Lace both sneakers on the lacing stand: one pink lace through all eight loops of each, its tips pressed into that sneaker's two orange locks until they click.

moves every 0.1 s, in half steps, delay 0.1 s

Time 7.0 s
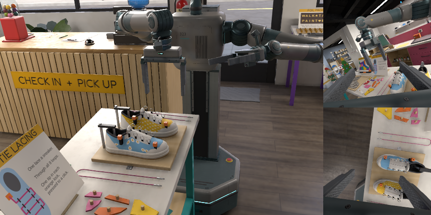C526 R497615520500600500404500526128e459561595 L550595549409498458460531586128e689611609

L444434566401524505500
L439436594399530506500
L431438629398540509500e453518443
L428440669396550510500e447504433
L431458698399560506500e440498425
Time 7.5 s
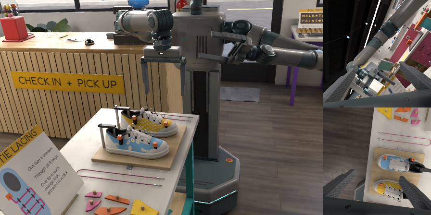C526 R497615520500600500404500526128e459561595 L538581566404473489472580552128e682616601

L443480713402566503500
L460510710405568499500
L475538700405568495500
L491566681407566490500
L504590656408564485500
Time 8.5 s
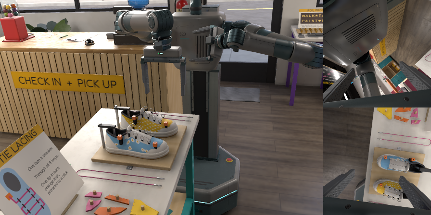C526 R497615520500600500404500526128e459561595 L532603628440533573482583447128e655602573

L543612485422540471500e440418468
L543600463424536472500
L543586446427532473500
L542570433430530472500
L539556426435526472500e454430486
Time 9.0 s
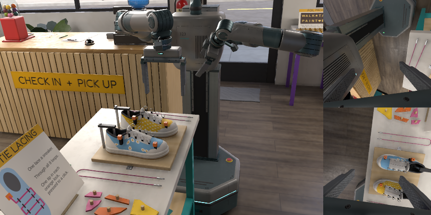C526 R497615520500600500404500526128e459561595 L541624623469577555475550417128e644587567

L534542424440522475500e458430491
L530528423445518477500
L528518426451516479500
L524508432453512480500
L520502438459510484500
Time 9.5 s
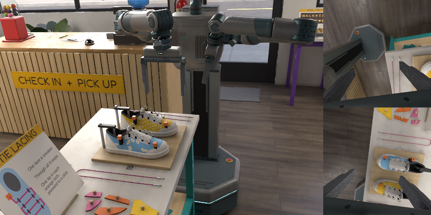C526 R497615520500600500404500526128e459561595 L548632607489597524468519407128e636574565

L515498446466508486500
L513496456471506488500e481468501
L510494466478504489500e486472502
L507494475484504493500
hold
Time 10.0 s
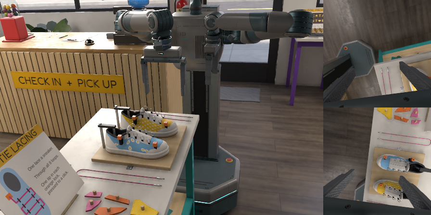C526 R497615520500600500404500526128e459561595 L551632597499600503465502407128e631566566

L502498495495502498500
L500498500
hold
hold
hold
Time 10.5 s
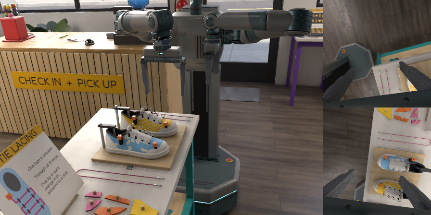C526 R497615520500600500404500526128e459561595 L552632595500600500463500407128e631565566

hold
L498498505
hold
hold
L497496503
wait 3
R487502522499500498460 L477510503500500500460
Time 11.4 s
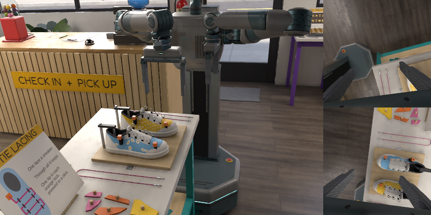C526 R497615520500600500404500526128e459561595 L551632596500600500463500407128e630564566

R477506546499500496460 L455524501500500500460
R458510577498500490460 L426544499500500500460
R443514605496500484460 L408562501499500498460
R432518626495500476460 L405584499500498500460e397548468
R427520639493500471475 L414606500500500500461e402568471
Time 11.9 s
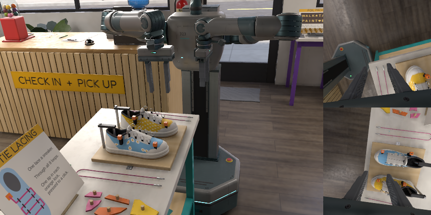C526 R491617531505600498404505526043e442560601 L540639595501600500463500407047e619567562

R427520646493500466500 L431624500e425582474
R427522646493498466500 L447636502499500503500
R429522645495498465500 L461634500
R430522642495498465500e355564649 L470620501
R431520640493500466500e372566657 L478596500
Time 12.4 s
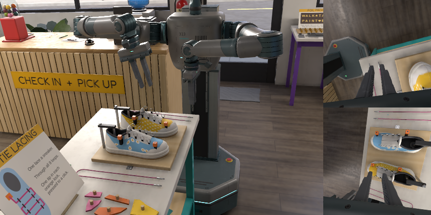C526 R476622559526596492407528525028e405568624 L527664595501600501464501407018e602583557

R434520636494500470500e390560661 L484570504
R442518623497500475500 L493542503
R450516606497498482500
R463512580499498487500
R474508558
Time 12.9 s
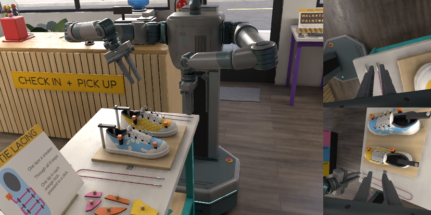C526 R463626584543589488414545523028e383580655 L524676595500600500464500407018e598594556

R486506536
hold
hold
R501498504
hold
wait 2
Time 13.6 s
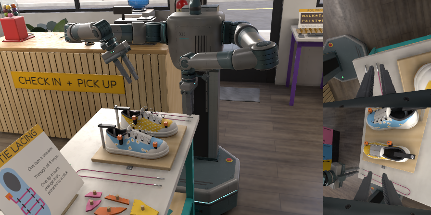C526 R460627590545588488415547523028e379583664 L525676595500600500464500407018e599594556

hold
R505496502 L504498499
hold
hold
L504500500
R503496501
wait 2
L500510504
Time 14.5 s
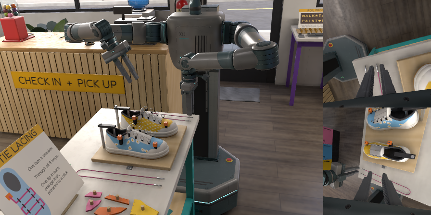C526 R460627590545588488415547523028e379582664 L525676594500600500464500407018e599594556

L496524506
L494538507
L492546507
L496544506
L498538505
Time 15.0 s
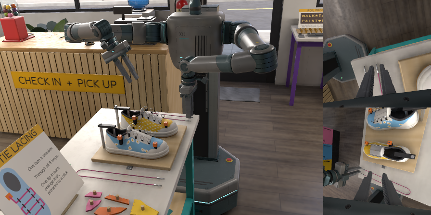C526 R460627590545588488415547523028e379582664 L524681595500600500464500407018e597598556

L501526504
L501516502
hold
L503502501500498500483
hold
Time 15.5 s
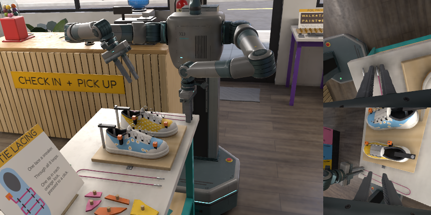C526 R460627590545588488415547523028e379582664 L523687596500600500464500407018e596602556

hold
hold
L501496502
L500480500501504502500
L496460500500508506500
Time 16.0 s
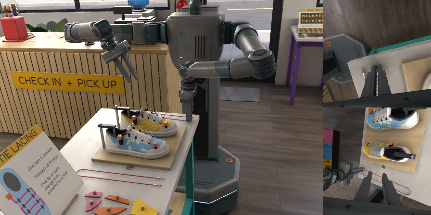C526 R460627590545588488415547523028e379582664 L523687596500600500465500406005e597602556

Re500504496 L490432496501520513500e523452497
L483408494501534519500
L470388489501554530500
L460378486499570539500
L449376482495580547500
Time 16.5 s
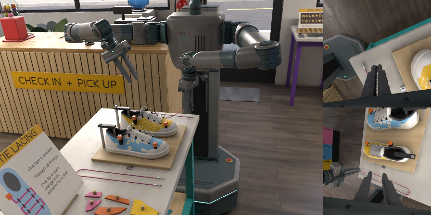C526 R460627590545588488415547523028e379583664 L520671594488599502446495416005e602593556

L444382479490584551500
L432398476485584554500
R503500501 L417418471479582556500e543518506
R511508500 L401444464473580556500e522538502
R521516498e502504488 L389462461469576558500e502554499
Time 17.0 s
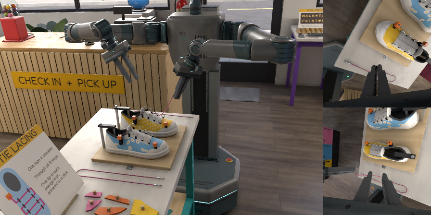C526 R460627590545588488415547523028e379583664 L506650589458590510415465460005e615590558

R533528495e508502477 L381476457467570557500e483566500
R542536492 L379482456467562552500
R548542491 L388486459470548544500
R550544491 L403490463477534533500
R545538493 L425492474486520523500
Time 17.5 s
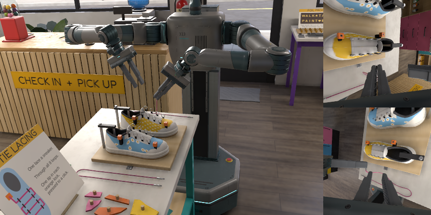C526 R467634588545588489415547523028e381583660 L482646581435574518426433508005e611600557

R536530494 L445494481491512515500
R525518498 L468498491
R514508498
L496498500
hold
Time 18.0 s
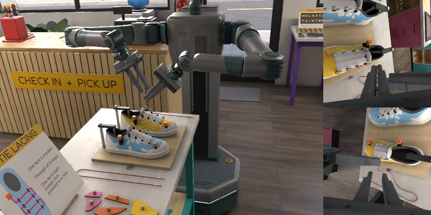C526 R473639587545588489415547523028e382585655 L473645577430569519433428517005e605605557

hold
hold
R506514493498500501486
R511530485
R515536483
R516532485
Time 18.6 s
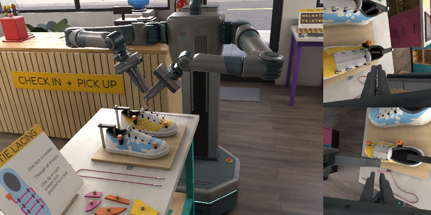C526 R473641586545588488415547522014e383586654 L473645577430569519433428517005e604605557

R512520493
R510512498
hold
hold
R503500501
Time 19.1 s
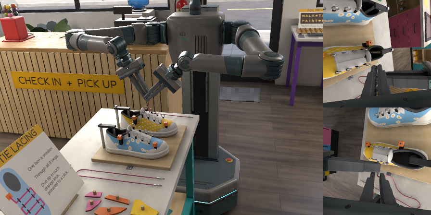C526 R475645584545588488415547522014e384589651 L473645577430569519433428517005e604605557

R503500501500500500486
hold
hold
hold
L503498503500500500510
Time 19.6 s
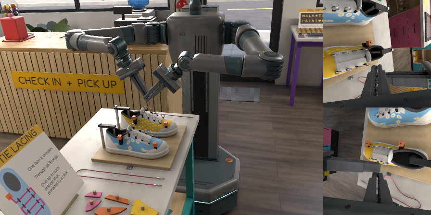C526 R475646584545588488415547522005e384589651 L473645577430569519433428517005e604605557

L503498503500500500507
hold
hold
L502496499
L506490489
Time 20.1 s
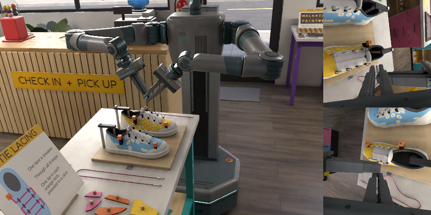C526 R475646584545588488415547522005e384589651 L473645577430569519433428517012e604605557

L510486477
R504506509498498501500 L517494472
R504518516496496501500 L522506474498500501500
R502538521490490502500e493514516 L523522478
R499552520483482505500 L519530482e517520504
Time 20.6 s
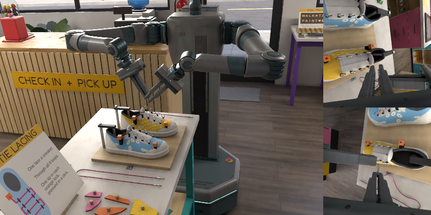C526 R475648585545588487414547521005e383589652 L475645573430569518433428517012e606605557

R495556515479478506500 L508532488e503518503
R493550509479476506500 L500526496
R495534504 L497518499
hold
R501504502 L501502502
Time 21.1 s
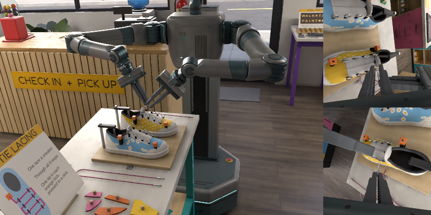C526 R474657587544588483411546503005e381593656 L476650571430569518433428518012e608608557

hold
hold
hold
hold
hold
R501494491494500502500
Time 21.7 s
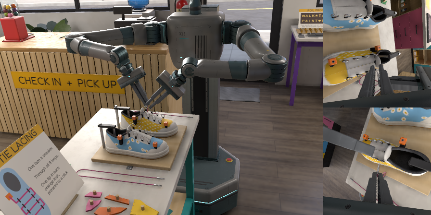C526 R474658587544588483411545503005e381594656 L476651571430569518433428518012e608608557

R501492480492502501500 L501500502
R501490470492502501500 L495506504
R498490464 L487514505
R498492468 L481520507
R498494475 L480522508
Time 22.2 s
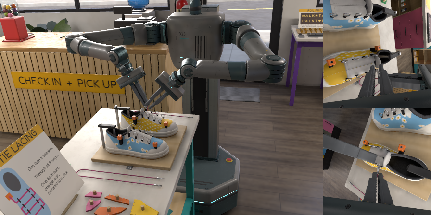C526 R473657582544588479411545502005e382594655 L475652571430569518433428518012e607609557

L485516510
R502496495 L491510510500500500500
hold
L500500504500500500488
hold
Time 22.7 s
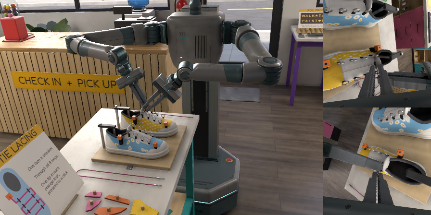C526 R473656580544587479411545502005e383593653 L472655572430570518433428518012e604611558

hold
hold
R503498501500500500510
R503498501500500500507
hold
